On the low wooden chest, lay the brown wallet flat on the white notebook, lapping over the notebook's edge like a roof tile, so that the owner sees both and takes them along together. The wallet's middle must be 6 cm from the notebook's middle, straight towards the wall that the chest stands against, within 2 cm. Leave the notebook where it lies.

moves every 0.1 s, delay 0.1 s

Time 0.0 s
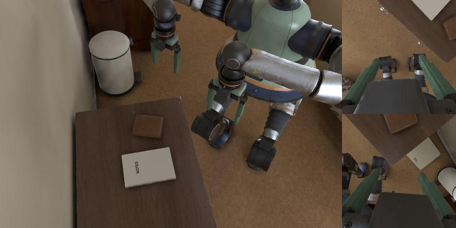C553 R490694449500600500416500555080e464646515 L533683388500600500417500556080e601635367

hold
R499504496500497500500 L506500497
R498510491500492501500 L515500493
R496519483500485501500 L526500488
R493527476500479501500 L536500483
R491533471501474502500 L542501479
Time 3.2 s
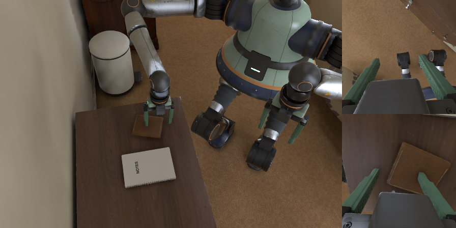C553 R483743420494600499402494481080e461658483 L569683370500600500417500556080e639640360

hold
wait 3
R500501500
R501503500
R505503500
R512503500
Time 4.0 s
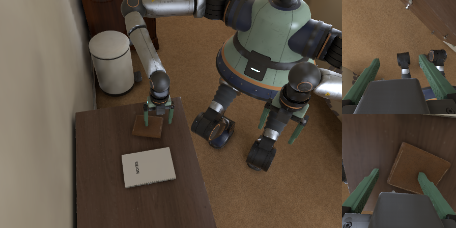C553 R483743420495600499402494481080e461658483 L569683370500600500417500556080e639641360

R522502500
R530502500
R534502500
R537502499
R538502499
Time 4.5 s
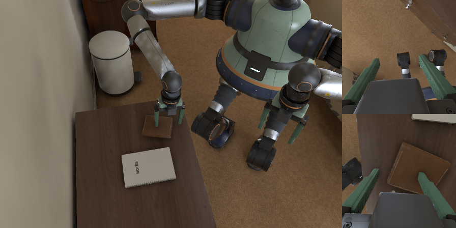C553 R494743420494600499402494481080e462658477 L569683370500600500417500556080e639641360

R538502500
R537502500
R534502499
R526502500e507500482
R518502501
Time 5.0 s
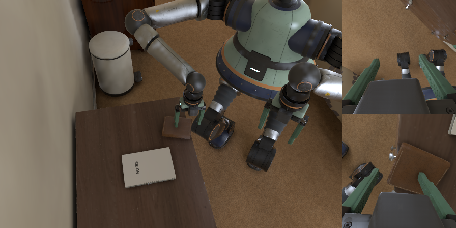C553 R513743419494600499402494481080e466660465 L569683370500600500417500556080e639641360

R510502501
hold
hold
hold
R501501500499500503500
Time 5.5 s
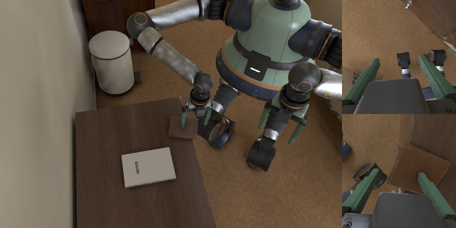C553 R518743419494600499402494481080e468659461 L569683370500600500417500556080e639641360

R501500500498500507500
R501500500498500512500
R499501500497500516500
R499502499497500518500
R500503499496500518496
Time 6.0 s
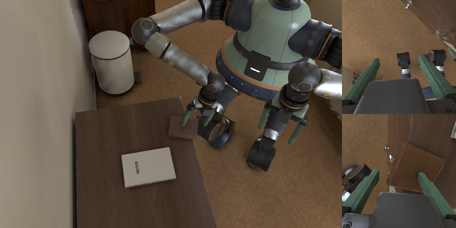C553 R518743419474596495405473482080e473659453 L569683370500600500417500556080e639641360

R500504500496500518500
R500504501497500518500
R499503500497500519500
R498502499496499519495
R496501499496499518500
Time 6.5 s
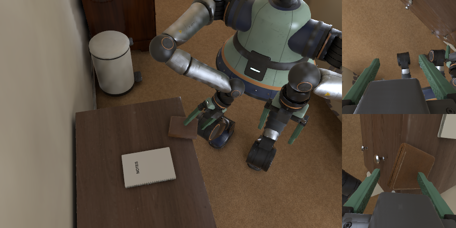C553 R517745419442581489421441485072e488663437 L569683370500600500417500556080e639641360

R493501499497500518495
R492501498497500518500e534504482
R492500498496500518496e535502483
R493498498496500516500
R495497499498500513492
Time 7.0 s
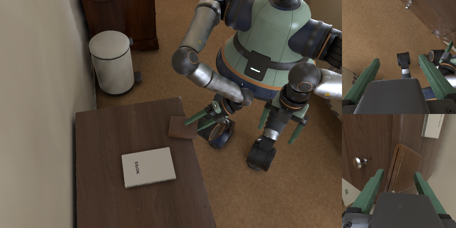C553 R513746418418556483445417489062e505667427 L569683370500600500417500556080e639641360

R498489500499500508500
R500482500500500503487
R499478500
R497478500500500500483e495478500
R496479499e501473499 Le501499500
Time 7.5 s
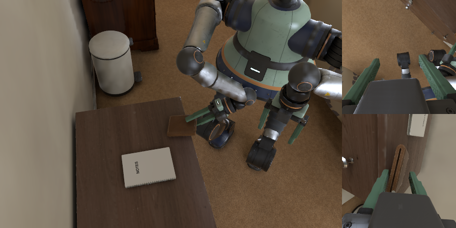C553 R512737418413547483454412491037e509665425 L569683370500600500417500556080e639641360

R496482499e503474499
R498489499500501500500e504482499
Re501494500
R500500500
R500500500500500500472
